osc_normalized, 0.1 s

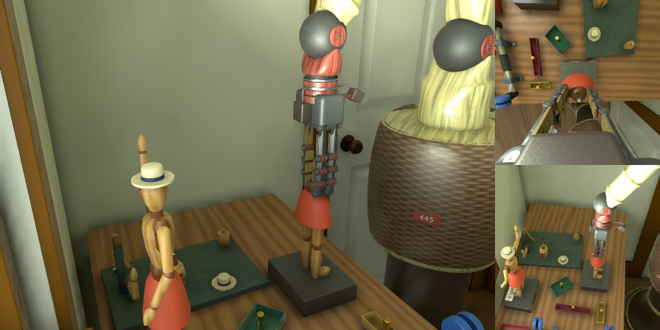R 436 -185 255, 1 1 -100, -55 -84 -1, 41. Base. Camera 1137 104 577, -79 -50 -36, -54 84 -1

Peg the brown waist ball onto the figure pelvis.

[0.000, 0.000, 0.000, 0.000, 0.000, 0.000, 0.33, 0.000, 0.000, 0.000]
